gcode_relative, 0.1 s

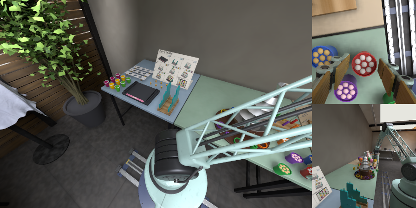R -616 -372 813, 0 0 -100, 30 96 0, 67. Base. Camera 21 141 1443, 35 -59 -73, -86 -51 0

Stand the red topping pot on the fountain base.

G91 G1 X0.4 Y-0.2 Z-0.9
